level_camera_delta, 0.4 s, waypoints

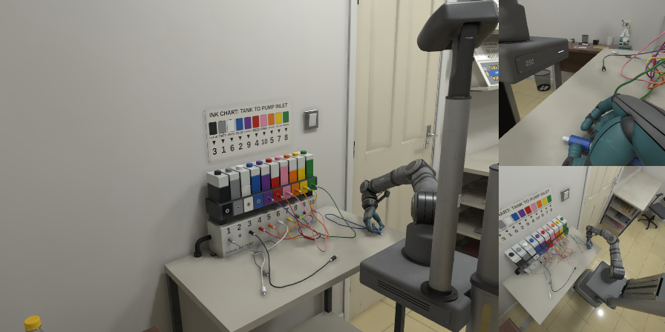R 498 685 1378, 39 74 -56, -82 0 -57, 12, tips 15 22 90, 14 57 91, 5 37 62. Base. Camera 696, -1 26 96, 100 5 0

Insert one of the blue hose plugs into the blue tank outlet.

R501510499500500501499t500500500i500500501m500500499
